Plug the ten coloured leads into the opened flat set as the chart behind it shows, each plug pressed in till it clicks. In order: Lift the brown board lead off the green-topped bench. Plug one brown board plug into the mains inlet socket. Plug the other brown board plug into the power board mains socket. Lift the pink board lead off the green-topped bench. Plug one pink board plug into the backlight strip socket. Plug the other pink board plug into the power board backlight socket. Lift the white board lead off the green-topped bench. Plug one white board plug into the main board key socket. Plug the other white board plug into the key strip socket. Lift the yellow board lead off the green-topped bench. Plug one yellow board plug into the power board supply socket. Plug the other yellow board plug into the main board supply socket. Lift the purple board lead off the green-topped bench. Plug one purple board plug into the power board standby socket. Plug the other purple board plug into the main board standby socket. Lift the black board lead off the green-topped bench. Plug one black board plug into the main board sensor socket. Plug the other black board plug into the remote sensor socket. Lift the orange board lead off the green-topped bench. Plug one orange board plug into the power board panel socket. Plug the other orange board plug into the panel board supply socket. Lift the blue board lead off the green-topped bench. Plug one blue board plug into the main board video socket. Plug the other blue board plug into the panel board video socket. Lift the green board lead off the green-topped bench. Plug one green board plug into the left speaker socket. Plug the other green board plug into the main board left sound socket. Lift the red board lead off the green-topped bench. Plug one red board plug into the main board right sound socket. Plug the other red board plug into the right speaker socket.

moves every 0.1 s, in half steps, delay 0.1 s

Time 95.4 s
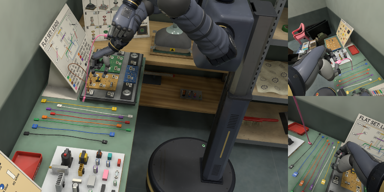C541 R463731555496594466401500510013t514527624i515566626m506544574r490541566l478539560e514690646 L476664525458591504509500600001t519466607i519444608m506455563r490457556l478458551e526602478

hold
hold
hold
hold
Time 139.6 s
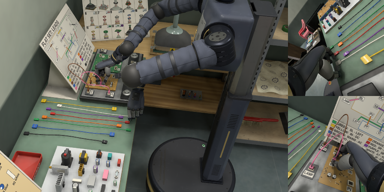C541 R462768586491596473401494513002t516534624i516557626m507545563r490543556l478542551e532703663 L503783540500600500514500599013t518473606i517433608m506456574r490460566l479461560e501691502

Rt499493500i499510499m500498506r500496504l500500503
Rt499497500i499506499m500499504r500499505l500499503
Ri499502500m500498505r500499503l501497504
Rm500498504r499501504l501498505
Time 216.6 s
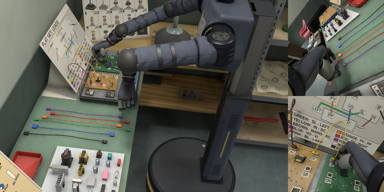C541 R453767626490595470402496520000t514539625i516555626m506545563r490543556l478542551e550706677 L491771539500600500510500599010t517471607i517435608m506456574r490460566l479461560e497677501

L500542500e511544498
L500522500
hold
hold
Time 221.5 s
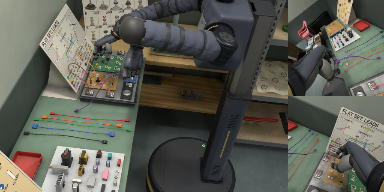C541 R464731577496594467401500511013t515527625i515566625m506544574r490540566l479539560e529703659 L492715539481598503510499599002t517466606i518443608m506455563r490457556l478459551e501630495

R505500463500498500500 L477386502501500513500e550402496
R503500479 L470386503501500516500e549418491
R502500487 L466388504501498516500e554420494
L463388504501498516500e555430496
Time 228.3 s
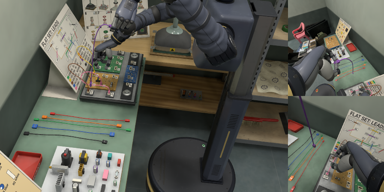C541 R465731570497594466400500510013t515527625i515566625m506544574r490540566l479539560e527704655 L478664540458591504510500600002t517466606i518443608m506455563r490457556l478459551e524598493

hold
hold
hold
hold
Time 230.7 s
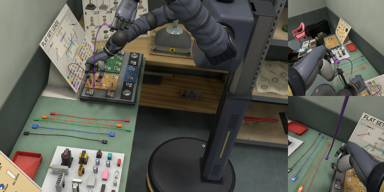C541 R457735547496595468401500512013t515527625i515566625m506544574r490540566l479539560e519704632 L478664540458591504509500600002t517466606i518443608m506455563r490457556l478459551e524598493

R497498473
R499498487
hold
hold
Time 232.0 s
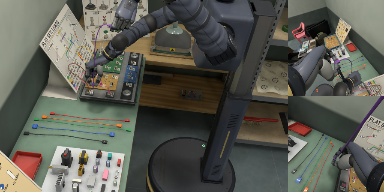C541 R458736544497595468400500509000t515537625i516558626m506544574r490540566l479539560e518705629 L478664540458591504510500600002t517466606i518443608m506455563r490457556l478459551e524598493

Rt501507497i501494497m500500498r500500499l500500499
R503500503t501511496i502490496m500500497r500500497l501500497 L500502503500502500500
R508498517t501511496i502489496m500500497 L497514505501508499500
R514498536m500500497r500500497l501501497 L492528509503516497500
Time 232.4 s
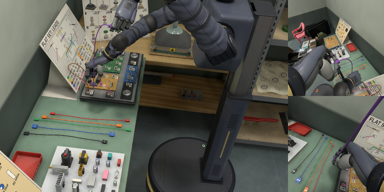C541 R458736544497595468400500509000t515538624i516557625m506544572r490540564l479539558e519705631 L478665541458591504511500599002t517466606i518443608m506455563r490457556l478459551e523599493

R524500562m500500497r500500497 L483550518507528496500
R534500583499502501500m500500497l500500498e527506584 L477568526509538495500
R541498600m500500497r500500497l500500498 L474582531509544495500
R545498610 L471590534510550493500
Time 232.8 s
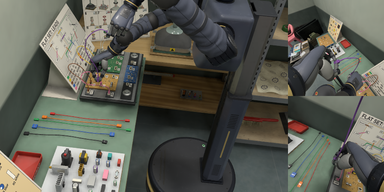C541 R464735559495594467401498510000t515539624i516557625m507544568r490540561l479540555e525706648 L474677545464591518533494594001t517466606i518443608m506455563r490457556l478459551e517606489

R545500613500500500500m500500497r500501497l500501498 L471594534510552493500e466554474
R541502611 L470594532512552495500e467556476
R530512605500502500500m500500497l500501498 L468594534513552494500e467564476
R512524600m500500497r499501499 L468596534513552494500e469568477
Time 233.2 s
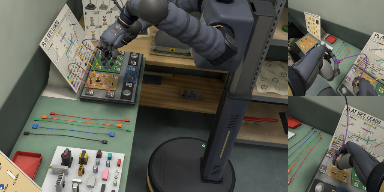C541 R473735583494594467401498511000t515539624i516557625m507544565r490541557l479541553e539705670 L468697554479591536565485574001t517466606i518443608m506455563r490457556l478459551e509619484

R485544588 L468596534510552493500
R465562577 L467596535510552493500
R456578561m500501500r500501499l500501499e522500515 L465596536513552494500
R458586543e510508499 L466592534512550495500e475590490
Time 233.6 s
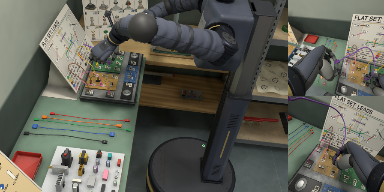C541 R469746601494594467401498511000t515539624i516557625m507544563r490542557l478541551e547703678 L462718562501588547587476542001t517466606i518443608m506455563r490457556l478459551e503635482

R475578523e506518492 L472574525510540496500e482578495
R493560507e506520489 L481554517509528498500
R500534500 L489530512504518499500t501494498
R501516499 L495514507503510500500
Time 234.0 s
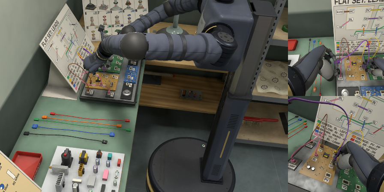C541 R464761606495594467401498511000t515539624i516557625m507545563r490543556l478542551e548706676 L458733568518584551594471515001t517466606i518443608m506455563r490457556l478459551e500646483

L497506503
R500502500
R500500500
hold
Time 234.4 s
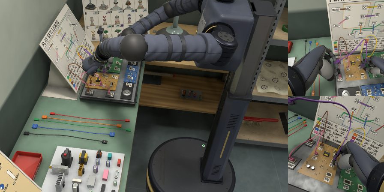C541 R465763606494594467401498511000t515539624i516557625m507545563r490543556l478542551e548707676 L457734568519584551595471512001t518466606i518443608m506455563r490457556l478459551e500647483

hold
R500508500500502503500
R500516500500504503500
R500516500499504501500 L500500500
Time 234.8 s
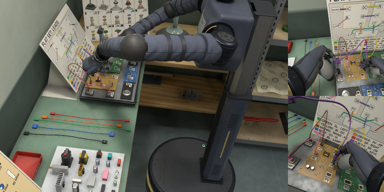C541 R465764606493594467401497513000t515539624i516557625m507545563r490543556l478542551e549708675 L457734568519584551595471513001t518466606i518443608m506455563r490457556l478459551e500647483

R499510499
R500508500
R500508500
R500508500
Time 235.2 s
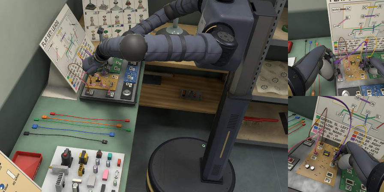C541 R464766606492594467401497514000t515539624i516557625m507545563r490543556l478542551e550709675 L457734568519584551595471513001t518466606i518443608m506455563r490457556l478459551e500647483

hold
R501506501
hold
hold
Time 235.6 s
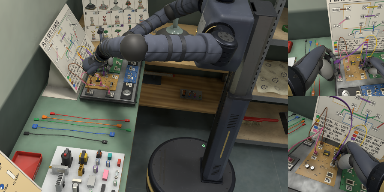C541 R464767606492594467401496514000t515539624i516557625m507545563r490543556l478542551e550709675 L457734568519584551595471513001t518466606i518443608m506455563r490457556l478459551e500647483

hold
R501508501t502516494i503484494
R501512501t502520492i503481492
R503516500i503480492
R501520501
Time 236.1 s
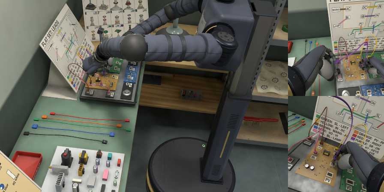C541 R464767606492594467401496514000t515539624i516556625m507545563r490543556l478542551e550710674 L457734568519584551595471513001t518466606i518443608m506455563r490457556l478459551e500647483

R503522503
hold
R503510503
R503506500
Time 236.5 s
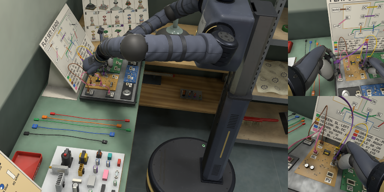C541 R464768606491594466401496514000t515540624i516556625m507545563r490543556l478542551e550710674 L457734568519584551595471513001t518466606i518443608m506455563r490457556l478459551e500647483

hold
R501506501501500499500
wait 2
Rt502517493i503482492r500500501l500499501
Rt501506497i501493496m500500503r500500503l501498502
Rt500494500i499504500m500497507r500498508l500499505
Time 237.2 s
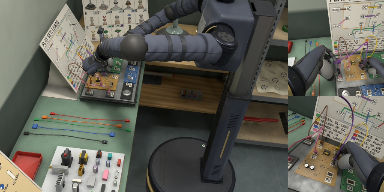C541 R464768606492594467401496514000t515539624i516556625m507545563r490542557l478541551e550710674 L457734568519584551595471513001t518466606i518443608m506455563r490457556l478459551e500647483

Rt500489501i499509501m499498510r500499506l501499505
Rt500488501i499509501r500499503
Rt500493500i499507500m500501504r500500502l500500502
Rt500497500i500502500r500500502l500500502
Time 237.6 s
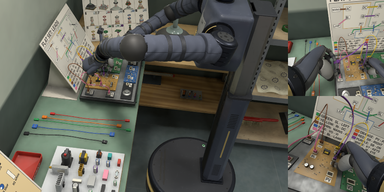C541 R464769606492594467401497514010t515529624i515565626m506543573r490541563l479540557e550710674 L457734568519584551595471513001t518466606i518443608m506455563r490457556l478459551e500647483

Rr500500502
R500492503t500501500i500499500
R502482509r500499501l500500501
R503468516499504496500 L504500502499498501500
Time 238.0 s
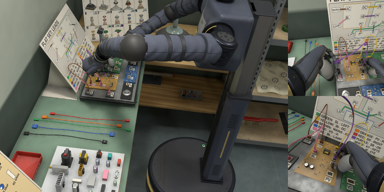C541 R465768606492594467401497514012t515528624i515566625m507544574r490541565l478540558e550709675 L457734568519584551595471513001t518466606i518443608m506455563r490457556l478459551e500647483

R504452523494510487500l500499501 L508498503497492505500
R508436530487520477500e493460528 L514496506497484511500
R512426532482530468500e489456526 L519494510495474515500
R511424525479534462500l501500500 L523490511496466520500
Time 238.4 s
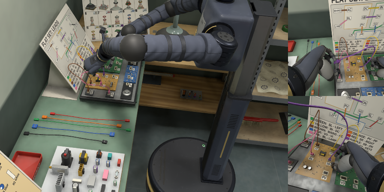C541 R466756612500592461404510525012t515528624i515566625m507544574r490540566l478539559e549702680 L459734569510586550595477522001t518466606i518443608m506455563r490457556l478459551e499648484

R511426512478536458500 L528488513494462524500
R508432488477536456500 L525490513496466522500
R505438463477536456500 L519494512498474518500
R500442443478536458500 L512496508498482513500
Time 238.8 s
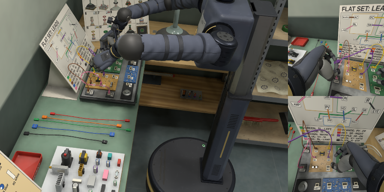C541 R469741611514582445421543544012t515528624i515566625m507544574r490540566l479539559e543698679 L463731572483587547589493546001t518466606i518443608m506455563r490457556l478459551e497651491

R498446429478536458500 L508498503497490505500
R499450423478536458500 L503500500499494501500
R499450421480534459500e445494445
R497464419482530465500
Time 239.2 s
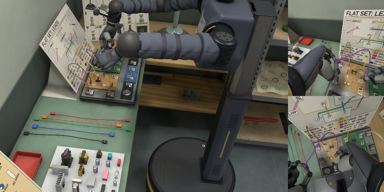C541 R469728596519566427453571552012t515528624i515566625m507544574r490540566l479539559e530697667 L464731572476587544585497552001t518466606i518443608m506455563r490457556l478459551e496652494

R495488416484522474500
R487504426491514484500
R478510445496506493500
R476510468
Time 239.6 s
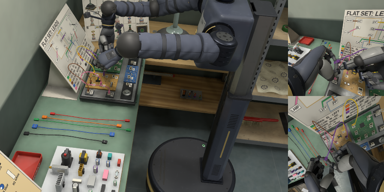C541 R467726579518556419474582551012t515528624i515566625m507544574r490540566l479539559e523699655 L464731572476587544585497552001t518466606i518443608m506455563r490457556l478459551e496652494

R485506484
R492502494
hold
hold
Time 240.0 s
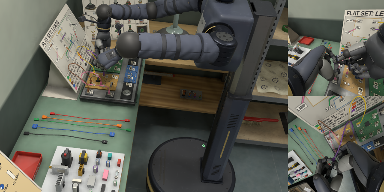C541 R464727575519555419474582550012t515528624i515566625m507544574r490540566l479539559e521698652 L464731572476587544585497552001t518466606i518443608m506455563r490457556l478459551e496652494

hold
R499504499493500495500t499504500i500495500
R496506498486500491500
R496504498489500491500t500504500i501495500
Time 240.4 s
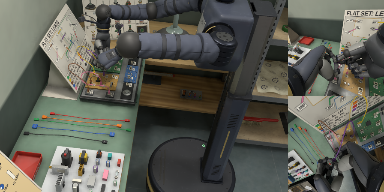C541 R463727575520551416477586546007t515531624i515562626m507544574r490540566l479539559e522699652 L464731572476587544585497552001t518466606i518443608m506455563r490457556l478459551e496652494

Rt500504500i500495500
R500500500i500495500
Rt500503500i500495500
Rt500504500i501494500
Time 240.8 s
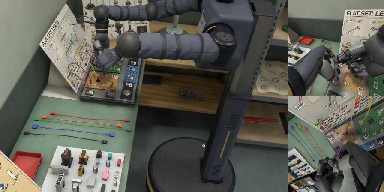C541 R463727575521549415479587545000t515535624i516557626m507544574r490540566l479539559e522700651 L464731572476587544585497552001t518466606i518443608m506455563r490457556l478459551e496652494

Rt500499500i501494500
Rt501502499i501496498 Lt501495498i501505498
Rt501507498i501493497m500500498r500501498l500500499 Lt500498499i500502499
Rt501513496i501491496m500500497r500500497l500500497 Lt500501500i500499500
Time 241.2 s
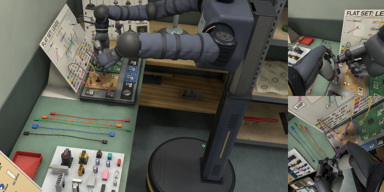C541 R463728575521549415479587545000t515534624i517553626m507544573r490540565l479539559e522700651 L464731572476587544585497552002t518466606i518443608m506455563r490457556l478459551e496652494

Rt501514496i501492496m500500497r500500497 Lt500503500i500498500
Ri501493496m500500497r500500497l501500497 Lt500504501i500496500
Rt501513496m500500497r500500497 Lt500504501i499496500
Rt502513496m500500497r500500497l501501498 Lt500506501i499492500m500501505r500502504l500500503
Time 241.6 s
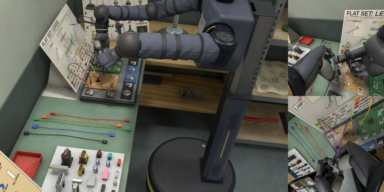C541 R463727575521549415478587545000t514536624i516554626m507544569r490540561l479539555e522700651 L464731572476587544585497552008t518470607i518439608m506455563r490457556l478459551e496652494

Rt502510497i502489496m500500497r500500497l500500498 Lt500504500i499494500m500502507r500501503l500501503
Lm500501507r500502506l501502506
Rm500500497r500501497l500500498 Lm500500506r500501504l501501503
Lr500500504l500500503
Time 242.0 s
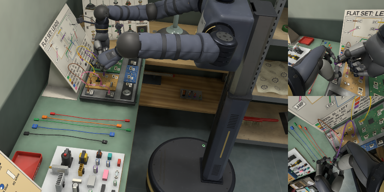C541 R463727575521549415478587545000t514536624i516555626m507544566r490540558l479540553e522700651 L464731572476587544585497552014t518474607i517433608m506457571r490459562l478460556e496652494

R498498504m500500497l500501498 Lm500500503r500500502l500500502
R497494511501500501500 L503498497r500500502
R496492528504494507500m500501498r499501499l500501499 L508496491r500500502
R499494547508488515500 L509492484500502500500r500500502l501500501
